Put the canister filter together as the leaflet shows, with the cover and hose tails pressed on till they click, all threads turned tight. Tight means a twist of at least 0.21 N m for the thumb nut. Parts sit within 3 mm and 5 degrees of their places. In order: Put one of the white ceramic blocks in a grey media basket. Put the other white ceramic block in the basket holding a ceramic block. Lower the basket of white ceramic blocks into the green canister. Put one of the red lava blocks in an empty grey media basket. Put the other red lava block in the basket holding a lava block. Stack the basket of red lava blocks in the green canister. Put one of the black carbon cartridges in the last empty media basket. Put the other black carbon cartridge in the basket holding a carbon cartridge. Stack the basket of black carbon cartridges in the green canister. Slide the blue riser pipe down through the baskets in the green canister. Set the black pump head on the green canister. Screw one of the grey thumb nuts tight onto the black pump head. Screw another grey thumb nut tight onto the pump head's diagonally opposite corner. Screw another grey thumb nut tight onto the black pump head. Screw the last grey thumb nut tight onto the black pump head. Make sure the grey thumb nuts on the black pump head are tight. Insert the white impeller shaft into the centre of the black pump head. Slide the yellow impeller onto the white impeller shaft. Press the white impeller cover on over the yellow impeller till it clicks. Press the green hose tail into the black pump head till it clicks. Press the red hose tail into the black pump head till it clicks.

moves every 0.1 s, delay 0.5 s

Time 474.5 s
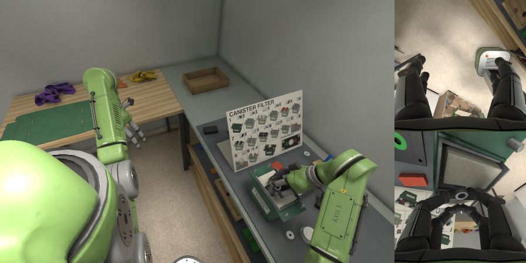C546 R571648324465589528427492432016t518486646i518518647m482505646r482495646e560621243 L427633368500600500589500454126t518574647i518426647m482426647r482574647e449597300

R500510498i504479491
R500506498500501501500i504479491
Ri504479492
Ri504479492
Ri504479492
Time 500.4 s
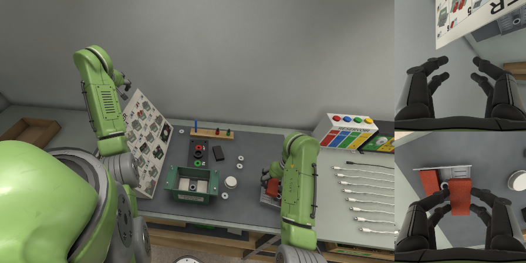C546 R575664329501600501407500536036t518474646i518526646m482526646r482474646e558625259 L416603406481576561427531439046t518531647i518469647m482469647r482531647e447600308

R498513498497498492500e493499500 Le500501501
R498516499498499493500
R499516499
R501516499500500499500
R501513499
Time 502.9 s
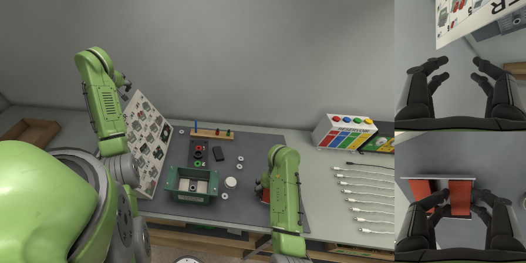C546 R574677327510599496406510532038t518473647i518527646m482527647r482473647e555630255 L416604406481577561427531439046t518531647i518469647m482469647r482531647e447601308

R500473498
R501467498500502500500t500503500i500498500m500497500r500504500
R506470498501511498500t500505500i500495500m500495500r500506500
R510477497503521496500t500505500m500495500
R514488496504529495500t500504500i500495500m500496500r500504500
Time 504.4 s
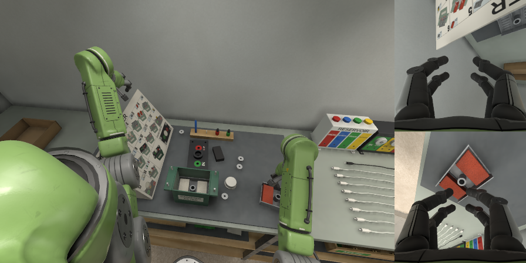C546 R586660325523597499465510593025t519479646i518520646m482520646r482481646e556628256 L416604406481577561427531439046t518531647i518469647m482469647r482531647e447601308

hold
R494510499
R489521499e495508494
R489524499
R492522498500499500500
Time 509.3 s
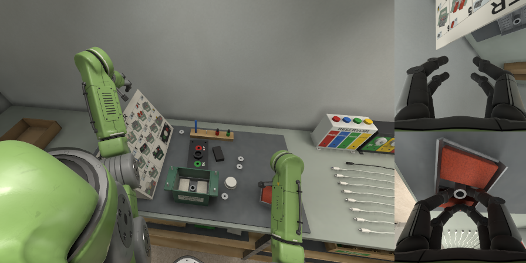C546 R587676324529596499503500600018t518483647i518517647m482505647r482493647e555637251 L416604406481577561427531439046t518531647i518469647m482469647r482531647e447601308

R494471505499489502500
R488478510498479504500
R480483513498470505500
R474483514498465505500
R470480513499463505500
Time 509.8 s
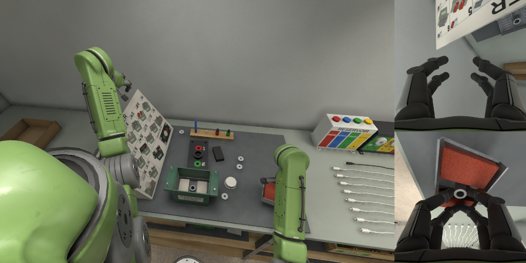C546 R587666323529596500502500600016t518484646i518517646m482504647r482494647e555634253 L416604406481577561427531439046t518531647i518469647m482469647r482531647e447601308

R469478511499462504500
R469478509499462503500
R469479508499462502500
R469479508500462502500
R470480508500462502500
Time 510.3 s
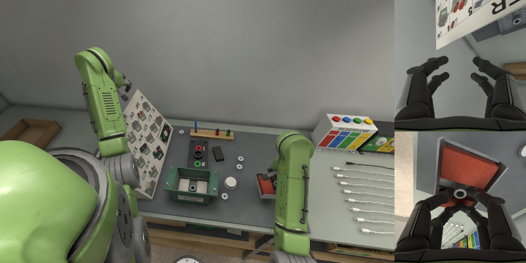C546 R578654330521597507460502592016t518484646i518517646m482504647r482494647e554627256 L416604406481577561427531439046t518531647i518469647m482469647r482531647e447601308

R470481508500462501500
R470482508500462500500
R469483508500462500500
R469485509500462501500
R470487509501462501500
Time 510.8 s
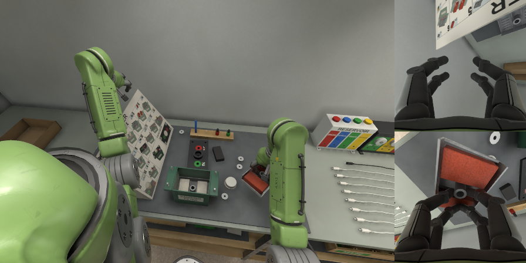C546 R560643336508598516410500543016t518484646i518517646m482504647r482494647e551619259 L416604406481577561427531439046t518531647i518469647m482469647r482531647e447601308

R470489509501462501500
R469492508501462502500
R468494508501463502500
R466497508501463502500
R464500507502462503500
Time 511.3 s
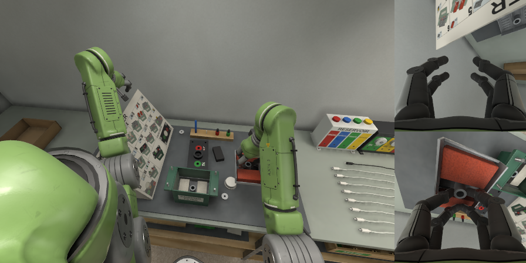C546 R543635341495599516404499473016t518484646i518517646m482504647r482494647e548610263 L416604406481577561427531439046t518531647i518469647m482469647r482531647e447601308

R463503506502462504500
R461506504502463505500
R460507503502465505500
R465507501503471505500
R474506500503479504500
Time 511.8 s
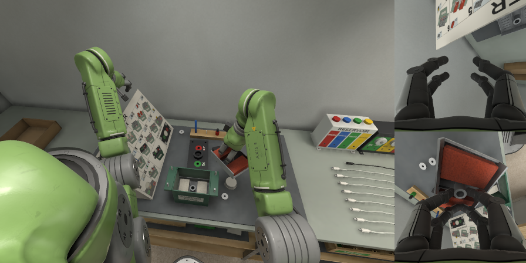C546 R525631347483598509445498416016t518484646i518517646m482504647r482494647e543602271 L416604406481576561427531439046t518531647i518469647m482469647r482531647e447601308

R487503499502489502500
R496500498501496501500
hold
hold
R502498499500501500500
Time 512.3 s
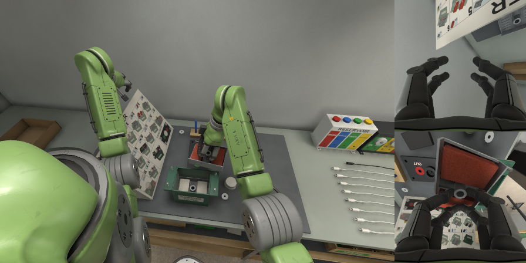C547 R504635349473596496508499400016t518484646i518517646m482504647r482494647e536597279 L416604406481577561427531439046t518531647i518469647m482469647r482531647e447601307

R501498499
R497499492
R491500480500499500500
R486500470
R483501464499498500500
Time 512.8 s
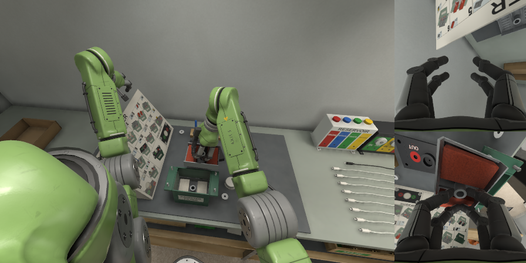C547 R500636349471596495519500402016t518484646i518517646m482504647r482494647e535597280 L416604406481576561427531439046t518531647i518469647m482469647r482531647e447601307

R484503466
R487507472499499501500
R492511482
R497515492500499500500
R499513497
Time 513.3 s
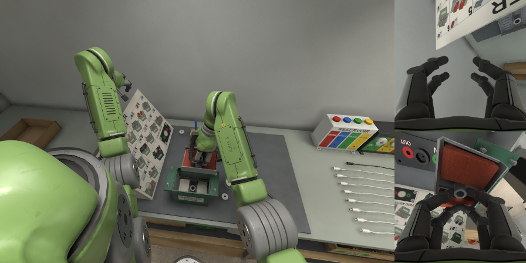C547 R497636342471596495519500402016t518484646i518517646m482504647r482494647e534600274 L416604406481577561427531439046t518531647i518469647m482469647r482531647e447601307

R500506498
hold
hold
hold
R501501498499500500500
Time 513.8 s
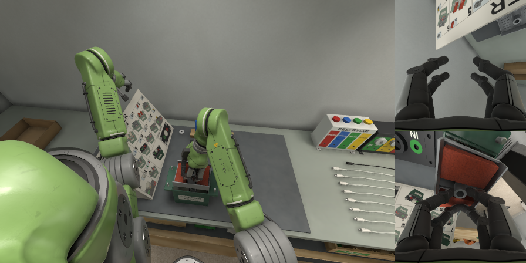C546 R491642331471595493521500402016t518484646i518517646m482504647r482494647e533607266 L416604406481577561427531439046t518531647i518469647m482469647r482531647e447601308

R501504499
R500505499
R500504499
R500504498
R501503498
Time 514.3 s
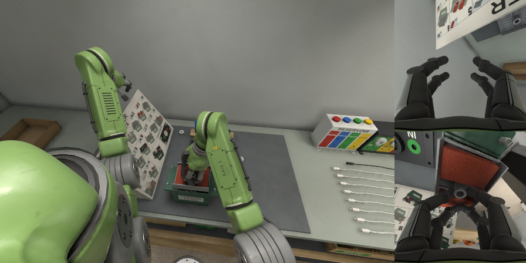C546 R491643331471595493522500402016t518484646i518517646m482504647r482494647e533608265 L416604406481577561427531439046t518531647i518469647m482469647r482531647e447601308

R501501498
hold
hold
R501503499
R501508499500500501500
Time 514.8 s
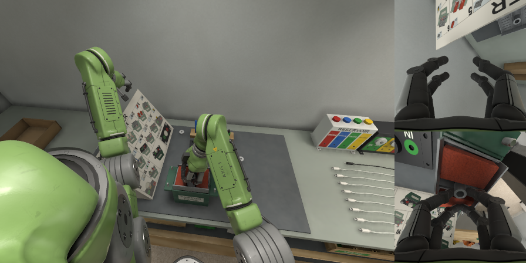C547 R491647331471595492522499402016t518484646i518517646m482504647r482494647e533609265 L416604406481577561427531439046t518531647i518469647m482469647r482531647e447601308

R500512498
R500513498
R501513498
R501511499
R501507499
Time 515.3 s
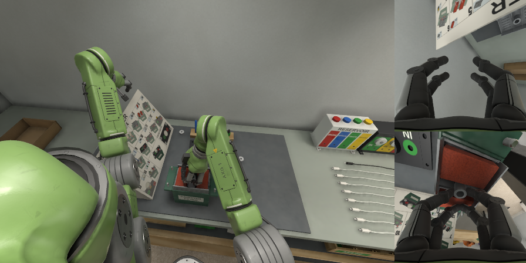C546 R491648331471595492522499402016t518484646i518517646m482504647r482494647e533610265 L416604406481577561427531439046t518531647i518469647m482469647r482531647e447601308

hold
hold
hold
R500499498t500507498i500489496m500488495r500511495
Rt500499500i500499500m500499500r500501500
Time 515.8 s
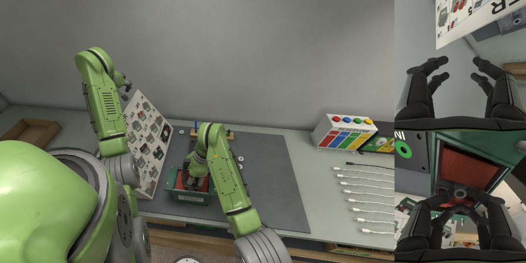C546 R491655330470595492522499402016t518484646i518517646m482504647r482494647e534614264 L416604406481577561427531439046t518531647i518469647m482469647r482531647e447601308

Ri500501500m500501500r500499500
Rt500499500i500502500m500501500r500499500
Rt500498499i500502499m500502499r500498499
Rt500493500i500507500m500511499r500488499
Rt500496500i500505500m500514499r500488499
Rt500499500i500502500
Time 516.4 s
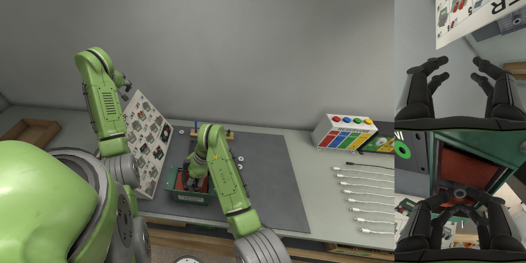C546 R491656330470595492522499402019t518482647i518517647m482505648r482493648e534615264 L416604406481577561427531439046t518531647i518469647m482469647r482531647e447601308

Rt500502500i500498500
Rt500502500
R501495498
R501488498
R500480499
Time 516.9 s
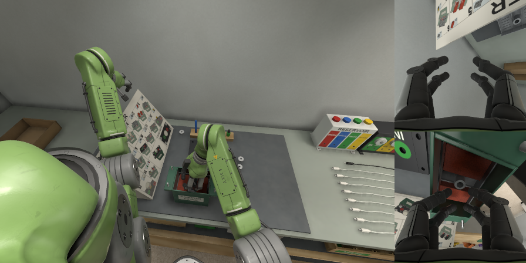C546 R491656331470595492522499402029t518477647i518523647m482516647r482482647e534614264 L416604406481577561427531439046t518531647i518469647m482469647r482531647e447601308

R500472499
R500466499
R501463498
R501465498
R500471499
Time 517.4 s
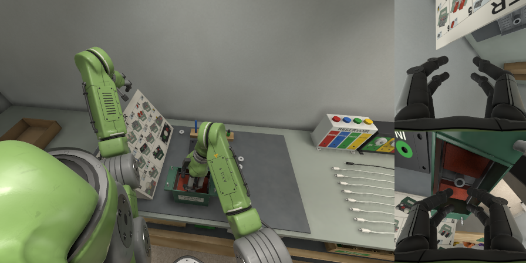C546 R491653330470595492522499402025t518480647i518520646m482520647r482480647e534614264 L416604406481577561427531439046t518531647i518469647m482469647r482531647e447601308

R500480499
R500490499
hold
hold
R501500498
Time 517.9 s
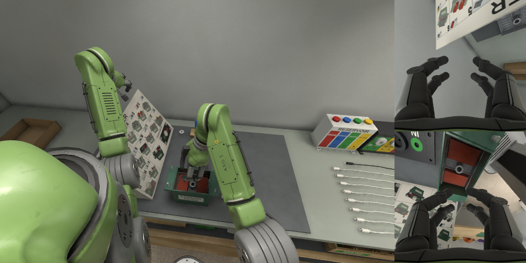C546 R491635330470595493521499402025t518480647i518520646m482520647r482480647e533604266 L416604406481577561427531439046t518531647i518469647m482469647r482531647e447601308

R507496496503501499500 L507496497499499499500t500502500i500498500m500498500r500502500
R517488492508503498500 L519493495497497497500
R530481487514506496500e513504469 L532494493495495496500e505496503
R543477483518511495500e517511460 L544499491493494495500e517491505
R551475481520514495500e518519459 L550507491491494496500e520489500
R554474481520515495500 L553517491490497497500
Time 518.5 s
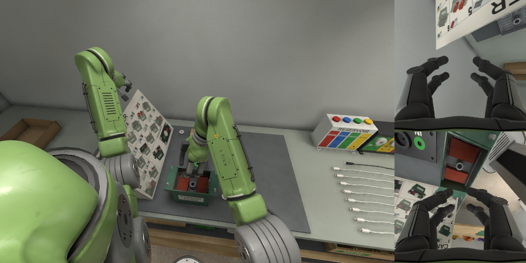C546 R491632331470595492522499402025t518480647i518520646m482520647r482480647e533600267 L416604406481577561427531439046t518531647i518469647m482469647r482531647e447601308

R554475481519514495500 L552525491490500497500
R553475481518513495500 L549530491491502498500
R552475480517510494500 L548533491491505499500
R550476479516507493500 L548533491491507500500
R544479481513505493500 L548533491490508500500
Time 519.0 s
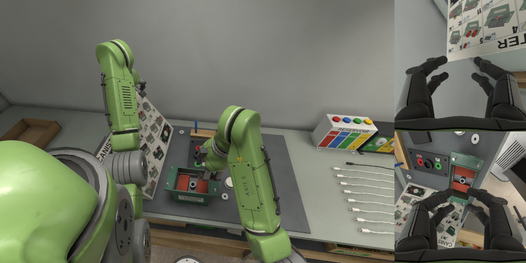C546 R509622325477595522507524403025t518480647i518520646m482520647r482480647e540606250 L434604403481584551435529430049t518533647i518468647m482468647r482532647e455597309

R535485486510503494500 L548533491490510500500
R522492492506502496500e502510497 L549533491491511499500e509503502
R509497497 L548532491491511499500
L548531492491511499500
L549530491490512498500
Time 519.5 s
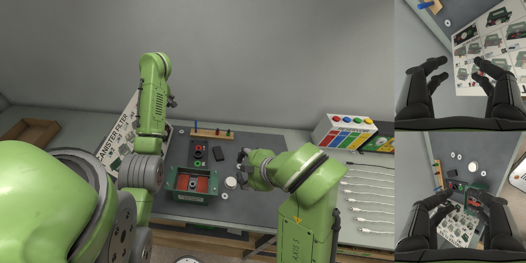C546 R537607316493582556492556417025t518480647i518520646m482520647r482480647e547614231 L461620398485592537432517429049t518533647i518468647m482468647r482532647e464600308

R500500498 L550529490490513498500
L550528491491515497500
L549528491491516497500
L547528492492517497500
L540525493494516498500
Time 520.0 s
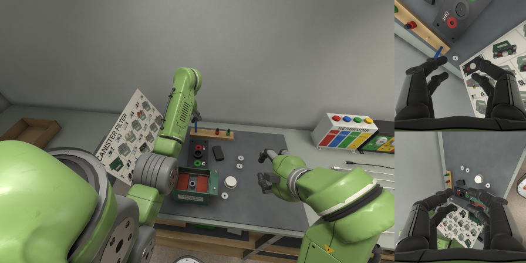C546 R547602313499577564493564424025t518480647i518520646m482520647r482480647e548617228 L488638393491597522419505441049t518533647i518468647m482468647r482532647e473601309

L530519495495512498500
L518511497497507498500
L507504498
L500500499500501499500
hold
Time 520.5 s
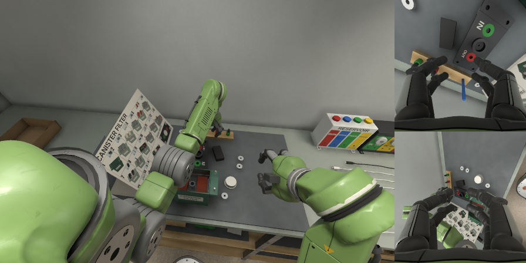C546 R547602313499577564493564423025t518480647i518520646m482520647r482480647e548617228 L515655388498600505406500466049t518533647i518468647m482468647r482532647e484602316

hold
hold
hold
R499500500 L499499500
L499499500
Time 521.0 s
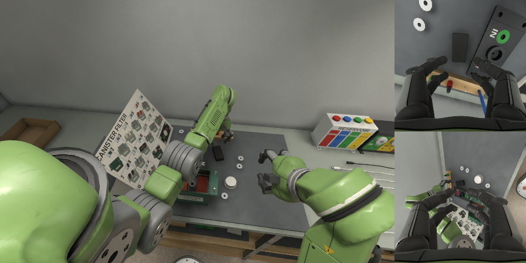C546 R547602313499577564493564423025t518480647i518520646m482520647r482480647e548617227 L524660387500600500403500477049t518533647i518468647m482468647r482532647e488602319

hold
hold
L501508495501501500500
L503516490501502500500
L504521487500502500500
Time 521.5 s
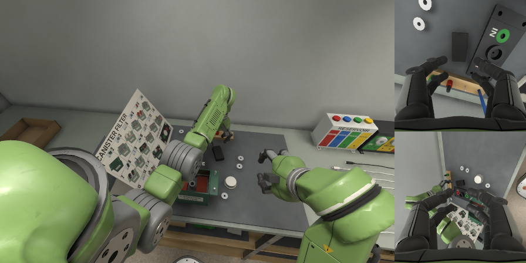C546 R547603313499577564493564423025t518480647i518520646m482520647r482480647e548617228 L523660387500600500403500478049t518533647i518468647m482468647r482532647e488602319

L504520488500502500500
L502518491
L501514495501501500500
L501513497
L500512498
L500511499
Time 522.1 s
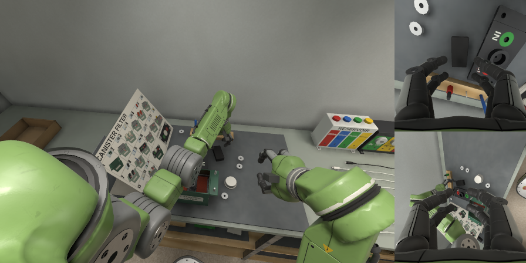C546 R547603313499577564493564423025t518480647i518520646m482520647r482480647e548617228 L525666384500600500402500480049t518533647i518468647m482468647r482532647e488606316

L500510499
L500506499
hold
hold
Lt500497500i500503500m500503500r500497500
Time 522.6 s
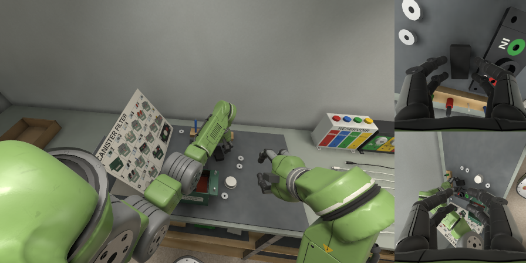C546 R547603313499577564493564423025t518480647i518520646m482520647r482480647e548617228 L525675382500600501402500481049t518533647i518468647m482468647r482532647e488610314

Lt500494500i500505500m500505500r500495500
Li500505500m500505500r500495500
Lt500494500i500505500m500505500r500495500
Lt500497500i500505500m500505500r500495500
Lt500496499i500505499m500505499r500495499
Lt500489497i500515496m500515496r500486496
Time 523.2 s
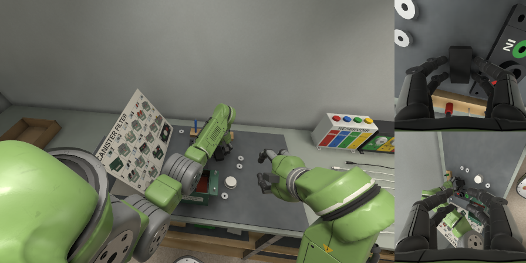C546 R547603313499577564493564423025t518480647i518520646m482520647r482480647e548617228 L526678382500600501402500481048t518532647i518468647m482468647r482532647e488612314

Lt500483494i500524492m500524492r500477492
Lt500482493i500526490m500526490r500475490
Lm500525491r500475491
Lt500483494
Li500525491r500476492
hold
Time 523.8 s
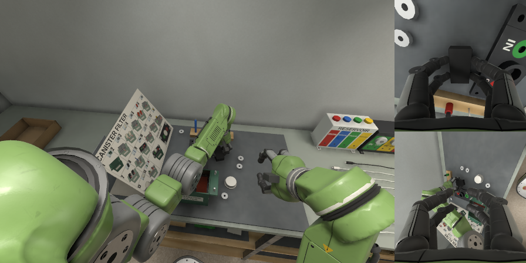C546 R547603313499577564493564423025t518480647i518520646m482520647r482480647e548617228 L526678382500600501402500481037t518526647i518473647m482473647r482527647e488612314

L499498500
L499491500
L500483500
L500473499
L500465499
L500459501501496501500
L500456503502491503500
L498449505504485503500
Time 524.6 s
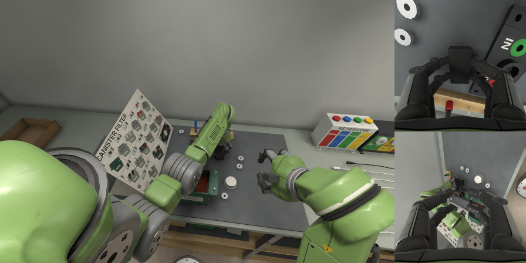C546 R547603313499577564493564423025t518480647i518520646m482520647r482480647e548617228 L525676382500600501402500481036t518525646i518473646m482474646r482526646e488611314

L494443506506481502500
L493443499505483500500
L494446488503488498500
L499450477501493497500
L504455470499496498500
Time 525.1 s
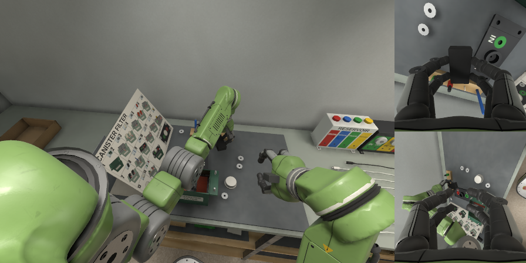C546 R547603313499577564493564423025t518480647i518520646m482520647r482480647e548617228 L525655383497600503404498472036t518525646i518473646m482474646r482526646e489604315

L507466472498496499500
L507478478497496499500
L505489487
hold
hold
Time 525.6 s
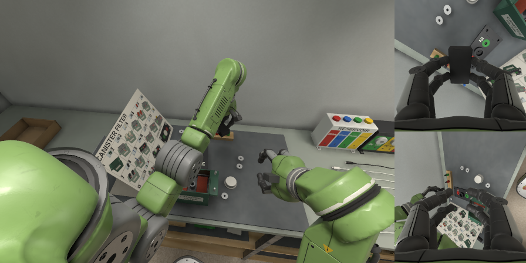C546 R547603313499577564493564423025t518480647i518520646m482520647r482480647e548617228 L524626378499600510413504451036t518525646i518473646m482474646r482526646e488593311

hold
hold
hold
L499499498
hold
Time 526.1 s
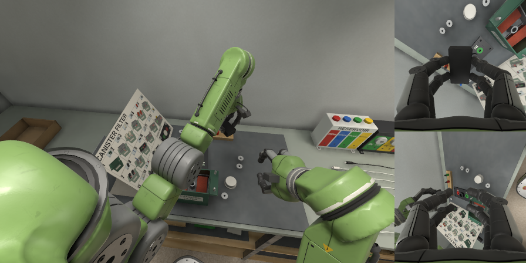C546 R547603313499577564493564423025t518480647i518520646m482520647r482480647e548617228 L526618371500600507415503447036t518525646i518473646m482474646r482526646e487586307

L500500498
hold
hold
hold
R500497499e500499501 L499496499e500495500
R500491499e500492501 L499490499e500488500
